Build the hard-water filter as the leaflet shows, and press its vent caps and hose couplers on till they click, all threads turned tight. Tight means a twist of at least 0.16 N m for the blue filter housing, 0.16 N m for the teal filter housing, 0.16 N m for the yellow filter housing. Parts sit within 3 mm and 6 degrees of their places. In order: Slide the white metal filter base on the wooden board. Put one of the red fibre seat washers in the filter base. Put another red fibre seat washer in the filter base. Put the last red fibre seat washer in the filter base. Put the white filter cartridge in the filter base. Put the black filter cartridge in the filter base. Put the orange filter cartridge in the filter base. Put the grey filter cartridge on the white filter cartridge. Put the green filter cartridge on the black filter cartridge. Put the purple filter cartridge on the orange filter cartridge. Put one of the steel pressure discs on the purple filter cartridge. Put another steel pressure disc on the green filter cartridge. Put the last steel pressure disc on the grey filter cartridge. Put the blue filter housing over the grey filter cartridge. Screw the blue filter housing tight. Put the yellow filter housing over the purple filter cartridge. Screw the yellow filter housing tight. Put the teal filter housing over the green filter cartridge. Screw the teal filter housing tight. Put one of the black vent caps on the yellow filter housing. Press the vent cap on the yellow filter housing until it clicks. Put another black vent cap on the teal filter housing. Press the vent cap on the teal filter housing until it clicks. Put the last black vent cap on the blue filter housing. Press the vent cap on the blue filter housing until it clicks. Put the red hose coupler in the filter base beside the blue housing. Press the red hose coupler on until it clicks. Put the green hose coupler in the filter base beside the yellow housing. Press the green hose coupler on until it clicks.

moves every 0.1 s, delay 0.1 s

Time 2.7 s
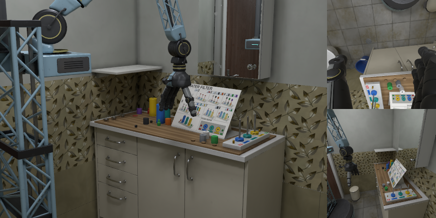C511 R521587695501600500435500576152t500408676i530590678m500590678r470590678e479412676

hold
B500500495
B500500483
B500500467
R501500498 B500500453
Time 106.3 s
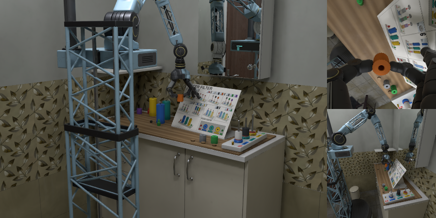C511 R530597829502600507597497523030t500472657i530595676m500525659r470608670e483423808

R545499469500521500500e526505494
R545499469500521500500e522507496
R543499471500521500500e522509497
R544500471500521500500e523510497
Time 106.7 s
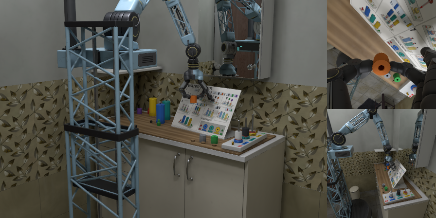C511 R549597816503600507600497492030t500472657i530595676m500525659r470608670e494425806

R547501472500520500500e524513497
R548502474500519500500e525516498
R548502476500519500500e525517498
R548503476500519500500e525519498
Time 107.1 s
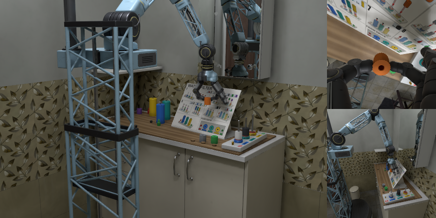C511 R569597804504600506593498463030t500472657i530595676m500525659r470608670e504430804

R548504476501519500500e526521498
R549504477501518500500
R549504478500518499500
R548504478500518499500
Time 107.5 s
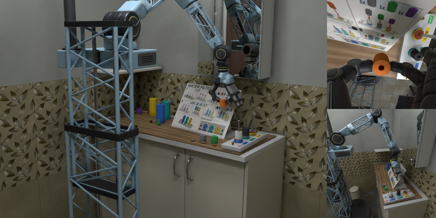C511 R589599794505600505579500439030t500472657i530595676m500525659r470608670e515439804

R548504477501519500500e526525494
R549504477501519500500
R549504484500517499500
R546503492500515499500
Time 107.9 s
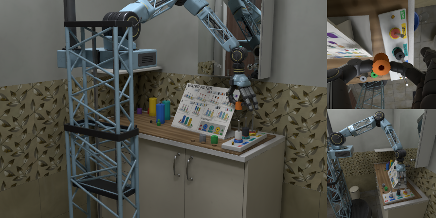C511 R610600784505600504559500419030t500472657i530595676m500525659r470608670e527450801

R536504499500511499500
R525506504500507500500
R513504504
hold
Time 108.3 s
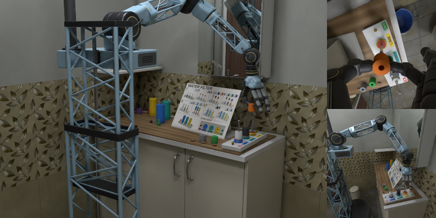C511 R626602783506600503545500411030t500472657i530595676m500525659r470608670e534460799

hold
hold
R501507501
R501514502e502513503
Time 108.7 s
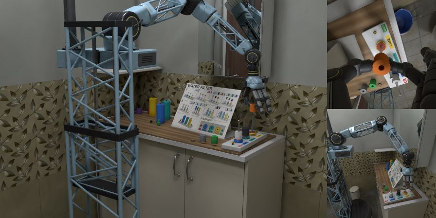C511 R627603783506600503544500410030t500472657i530595676m500525659r470608670e535461799

R501516501
R501515501
R500520500
R500528499
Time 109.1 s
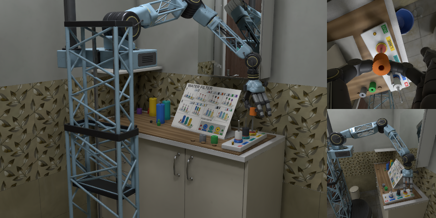C511 R628609784506600503544500410030t500472657i530595676m500525659r470608670e536466800

R500532500
R500534500
R500532500e506526500
R500529500
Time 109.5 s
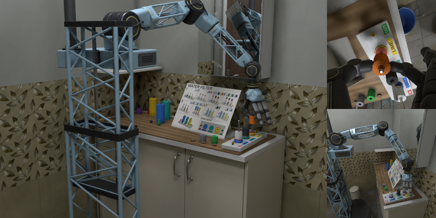C511 R627622784506600503544500410030t500472657i530595676m500525659r470608670e540475799

R500521500
R500512500
R500505500
hold
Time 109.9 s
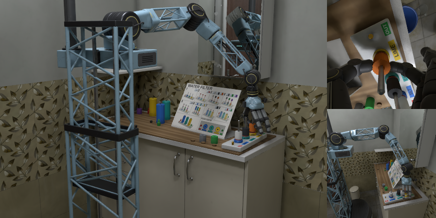C511 R628631784506600503544500410030t500472657i530595676m500525659r470608670e541482799

hold
hold
hold
R500500500t500504499m500493498
R500501500t500501499m500498499
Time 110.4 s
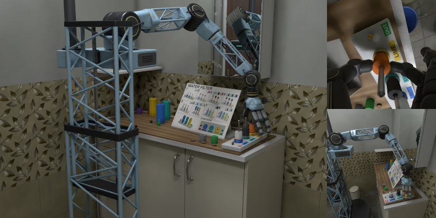C511 R627632784506600503544500410030t500472657i530595676m500525659r470608670e541483798

Rt500499500m500500499
Rm500501500
Rt500499500
Rt500499500m500501500
Rt500497500m500503500
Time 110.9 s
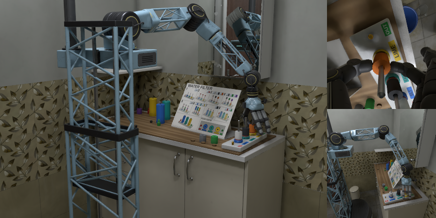C511 R628632784506600503544500410033t500470657i530595676m500527660r470608670e541483798

Rt500493501i500510495m500507500r500505496
Rt500494500i500519489r500509494
Rt500496500i500520488m500504500r500513490
R500499500t500501500i500518488m500499500r500511491
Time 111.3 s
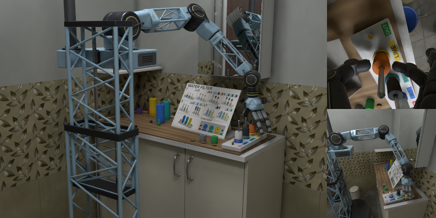C511 R628632784506600503544500410045t500465658i530608669m500533660r470614666e541483798

R499494499500501500500t500499500i500511492m500501500r500508493
R497487498500503500500i500508494
R492477497500507500500
R488469495500511501500
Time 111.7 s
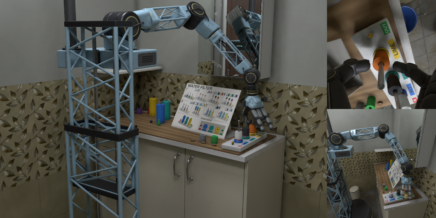C511 R627628784507600503541500409046t500464657i530623659m500534660r470624658e541480799

R484460491500516501500i500501499r500501499e482468509
R481456487499520502500e478468511
R472463486499524502500e476471512
R462476487499527502500
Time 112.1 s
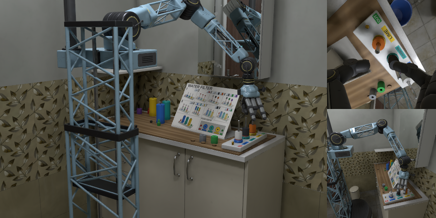C511 R619612779506600502517500402047t500464657i530624657m500534660r470625657e534467802

R454494488499528502500
R451506491499527502500
R450516495499526502500e479500515
R451520498500526502500e480504515
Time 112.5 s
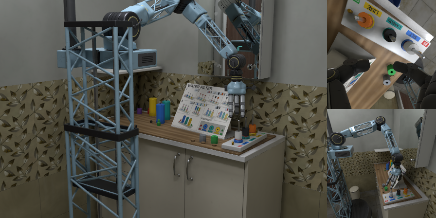C511 R600610775504600500477500403047t500464657i530624657m500534660r470625657e524459807

R451523499500526502500
R452522499500526501500
R452522499500526501500
R452523499500526501500e487506510
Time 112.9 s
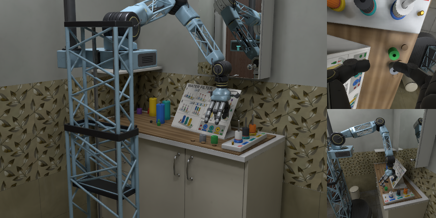C511 R579620774502600499442501419047t500464657i530624657m500534660r470625657e517460812

R454524499500526501500e490510509
R457523500501524501500e493510507
R467521499501518501500e498511504
R479518499500512501500e498512504
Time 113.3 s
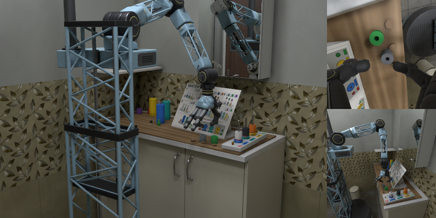C511 R561629774501600500416501445047t500464657i530624657m500534660r470625657e512463816

R490511499500506501500
R496504500
hold
hold
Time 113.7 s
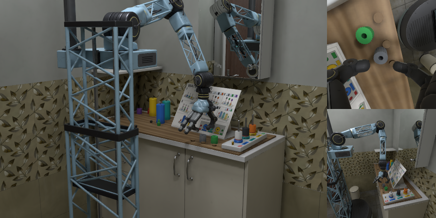C511 R557633774500600500412500452047t500464657i530624657m500534660r470625657e512466817

R501510501
R501519501
R501523500
R501520500e504521502
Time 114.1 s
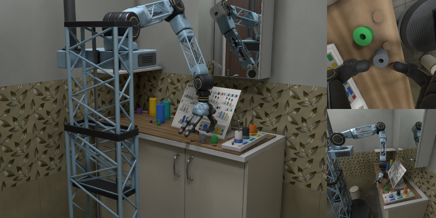C511 R557639774500600500412500452047t500464657i530624657m500534660r470625657e513470817

R500516500e501517503
R500510500e500511502
R500505500
hold
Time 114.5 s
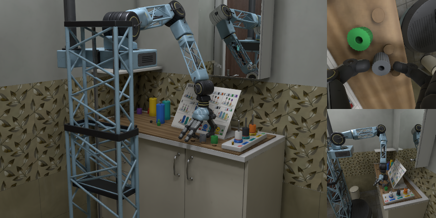C511 R557645774500600500412500452047t500464657i530624657m500534660r470625657e514477818

hold
hold
Rt500502500m500497500
R500501500t500506500m500493500
Rt500509500m500490500
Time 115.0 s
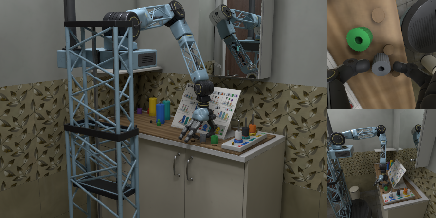C511 R557645774500600500412500452045t500465657i530624657m500533660r470625657e514477818

Rt500502500m500497500r500499501
Rt500503499i500496504m500495498r500495504
Rt500499500i500500499m500498500r500500501
Rt500502499i500497502m500495498r500497502
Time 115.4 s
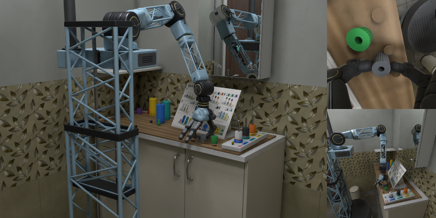C511 R557645774500600500412500452033t500470657i530623659m500526659r470622659e514478818

Rt500504498i500493505m500492497r500494505
Rt500505498i500492506m500492497r500492506
Rt500506498i500492506m500492497r500492506
Ri500492505m500492498r500492506
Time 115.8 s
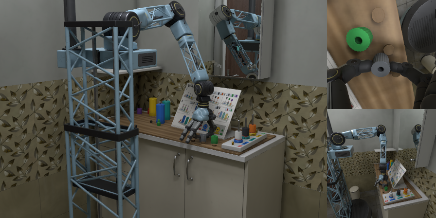C511 R557645774500600500412500452031t500470657i530616664m500524659r470616664e514478818

Ri500492505r500492505
Rt500506498i500492505m500491497r500492505
Ri500493504m500490496r500492505
R500499500i500493504r500492505
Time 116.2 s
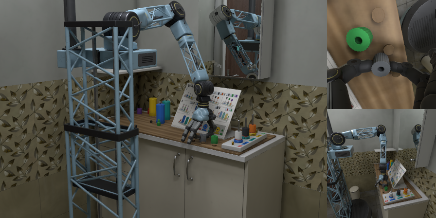C511 R557645774500600500412500452030t500471657i530607670m500524660r470607670e514478818

R501494499i500494504r500492504
R502487498i500495503r500492504
R505477497i500494503r500494503
R509469495i500494503e500473494
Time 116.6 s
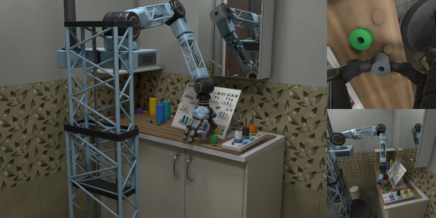C511 R557641774500600500412500452030t500471657i530599674m500524659r470597675e514475818

R517464489e505471490
R525463485500499500500e509471487
R532465481e514475484
R535469480500499501500e516482484
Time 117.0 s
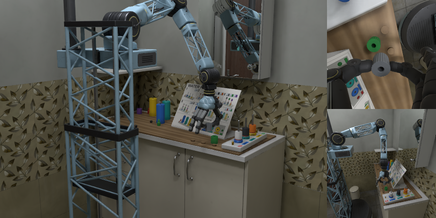C511 R566626769501600500413501451030t500471657i530595676m500524659r470595676e516463814

R537471479e516484484
R537472479500499500500e516487484
R537473479e515490485
R538473479500499500500e515493486
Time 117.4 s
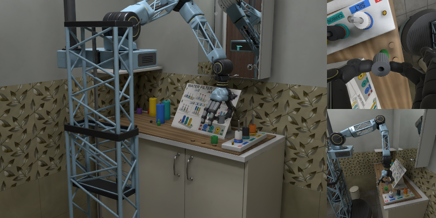C511 R581614760500600500413500450030t500471657i530594676m500524659r470595676e523456807

R538477479
R536481480500499500500
R529490483
R521497488
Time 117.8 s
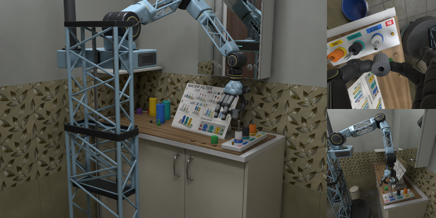C511 R597605751499600500414500449030t500471657i530594676m500524659r470595676e530454800

R511501493
R504500498500500499500
hold
hold
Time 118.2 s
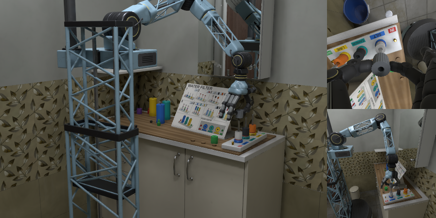C511 R601605749500600500414500449030t500471657i530594676m500524659r470595676e534455797

hold
hold
R500506501
R500512502e502511503
R500514501
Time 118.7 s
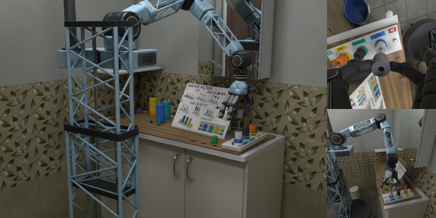C511 R601605749500600500414500449030t500471657i530594676m500524659r470595676e534455797

R500514500
R500518499
R500523500
R500526500
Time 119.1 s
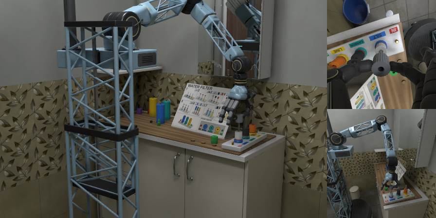C511 R601612749500600500414500449030t500471657i530594676m500524659r470595676e536461798

R500524500e507519500
R500517500
R500511500
R500505500
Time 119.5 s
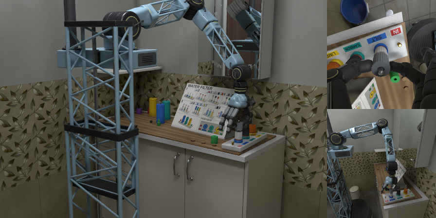C511 R601622749500600500414500449030t500471657i530594676m500524659r470595676e539468798

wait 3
R500500500t500503499m500495498
R500501500t500500501m500499500
Rt500499500m500501500
hold
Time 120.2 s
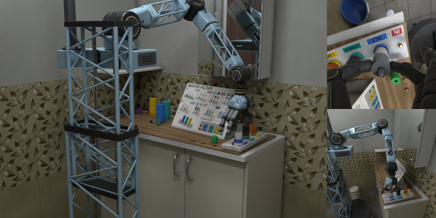C511 R601623749500600500414500449031t500471657i530594676m500525660r470595676e540469797

Rt500499500m500501500
Rt500498500
Rt500494500i500502499m500505500r500502499
Rt500491502i500515492m500510500r500516492
Rt500494501i500517491m500508500r500520489
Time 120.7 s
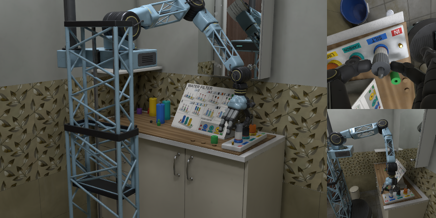C511 R601624749500600500414500449039t500466657i530595676m500529660r470596676e540469797

Rt500498500i500516490m500504500r500516490
R499499500i500515489r500511492
R497494503500499500500i500513490r500510492
R494488506r500509492
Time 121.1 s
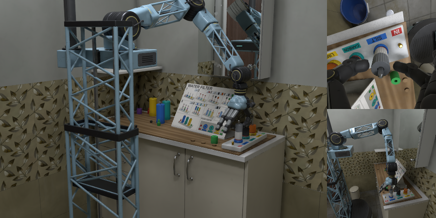C511 R601623749500600500414500449049t500463658i530617663m500535660r470617664e540469797

R483487513500498500500i500505496
R471491519500498500500i500503498e478486515
R461504523500497500500r500502498e476492518
R457515524500496500500e478500518
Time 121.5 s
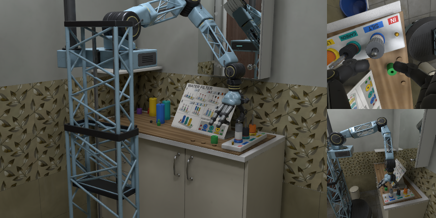C511 R592619755500600500416500446049t500463658i530625657m500535660r470624657e534463801

R458523523500496500500
R462526520499497501500
R470525515499497501500
R481520510
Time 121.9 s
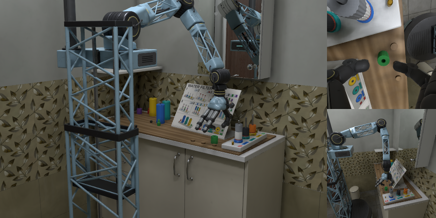C511 R575629765500600500419500442049t500463658i530625657m500535660r470624657e526465808

R491512505
hold
hold
hold
hold
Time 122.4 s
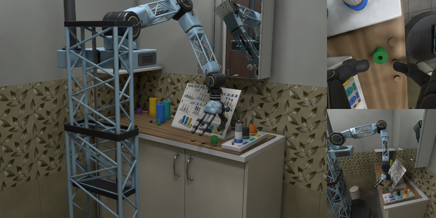C511 R572633767500600500419500441049t500463658i530625657m500535660r470624657e524468810

hold
R501499500
hold
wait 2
R500510501e502511501
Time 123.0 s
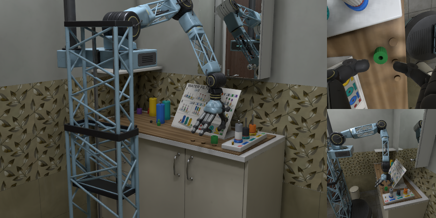C511 R572633767500600500419500441049t500463658i530625657m500535660r470624657e524468810

R500520501e502520503
R500524501e504523502
R500522500e504519501
R500516500e504514500
